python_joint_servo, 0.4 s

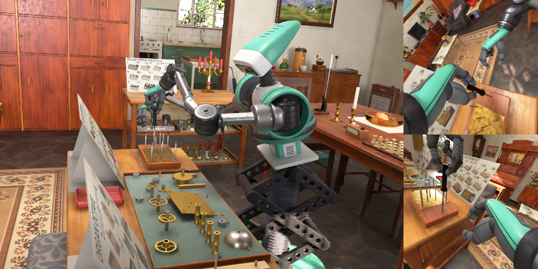R joints 47 43 -3 79 97 -83 -34, 590 -294 92, -6 53 -85, 72 61 33, 36, tips 15 21 124, 24 72 125, 6 72 125, -10 40 66, -22 40 60. L joints 96 1 -62 83 52 -85 37, 560 -161 195, 0 -3 -100, -82 58 -2, 9, tips 15 -34 124, 24 -59 126, 6 -58 125, -10 -43 56, -22 -42 51. Torso joints 131. Base. Camera 594 1579 595, -14 -95 -27, -99 12 8
right.servo_j([0.817, 0.749, -0.052, 1.380, 1.690, -1.451, -0.597])
right.gripper.move(0.036)
right.move_thumb(0.015, 0.021, 0.124)
right.move_index(0.024, 0.072, 0.125)
right.move_middle(0.006, 0.072, 0.125)
right.move_ring(-0.010, 0.040, 0.066)
right.move_little(-0.022, 0.040, 0.060)
left.servo_j([1.670, 0.015, -1.081, 1.442, 0.902, -1.477, 0.639])
left.gripper.move(0.009)
left.move_thumb(0.015, -0.034, 0.124)
left.move_index(0.024, -0.059, 0.126)
left.move_middle(0.006, -0.058, 0.125)
left.move_ring(-0.010, -0.043, 0.056)
left.move_little(-0.022, -0.042, 0.051)
torso.move(0.131)
base.move(0.000, 0.000, 0.000)

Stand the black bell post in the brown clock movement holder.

right.move_index(0.023, 0.072, 0.125)
right.move_middle(0.006, 0.073, 0.125)
right.move_ring(-0.010, 0.040, 0.067)
left.servo_j([1.660, 0.017, -1.087, 1.448, 0.894, -1.471, 0.643])
left.gripper.move(0.000)
left.move_thumb(0.016, -0.043, 0.122)
left.move_index(0.023, -0.055, 0.124)
left.move_middle(0.006, -0.055, 0.124)
left.move_ring(-0.011, -0.043, 0.056)
